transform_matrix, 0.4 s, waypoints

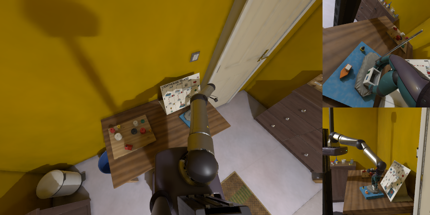R 570 -202 880, 1 1 -100, -55 83 0, 45, tips 14 16 124, 24 76 125, 6 76 125, -10 43 56, -22 42 51. Base. Camera 15 149 1752, 56 -3 -83, -5 -100 0
matrix: -0.832 -0.555 0.014 0.570 -0.555 0.832 0.007 -0.202 -0.015 -0.002 -1.000 0.880; gripper: 0.045; thumb: 0.014 0.016 0.124; index: 0.024 0.076 0.125; middle: 0.006 0.076 0.125; ring: -0.010 0.043 0.056; little: -0.022 0.042 0.051
base: 0.000 0.000 0.000

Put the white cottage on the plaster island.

matrix: -0.832 -0.554 0.015 0.570 -0.554 0.833 0.007 -0.202 -0.016 -0.002 -1.000 0.884; gripper: 0.031; thumb: 0.016 0.031 0.122; index: 0.023 0.069 0.124; middle: 0.006 0.069 0.124
